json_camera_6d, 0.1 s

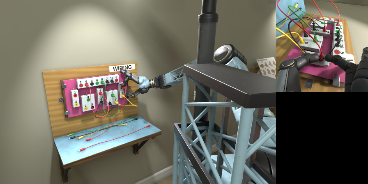R -95 -28 1260, -99 14 7, -16 -91 -38, 16, tips 0 -21 158, 30 124 157, 0 18 160, -30 123 158. Base. Camera 1342, -1 -96 -29
{"arm": {"position": [-0.095, -0.028, 1.260], "rotation": [-0.009, 0.381, -0.925, -0.157, -0.914, -0.375], "gripper": 0.016, "thumb": [0.000, -0.021, 0.158], "index": [0.030, 0.124, 0.157], "middle": [0.000, 0.018, 0.160], "ring": [-0.030, 0.123, 0.158]}, "base": [0.000, 0.000, 0.000]}

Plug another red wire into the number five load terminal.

{"arm": {"position": [-0.095, -0.023, 1.251], "rotation": [-0.008, 0.381, -0.925, -0.157, -0.914, -0.375], "gripper": 0.016, "thumb": [0.000, -0.021, 0.158], "index": [0.030, 0.125, 0.157], "middle": [0.000, 0.018, 0.160], "ring": [-0.030, 0.125, 0.157]}, "base": [0.000, 0.000, 0.000]}
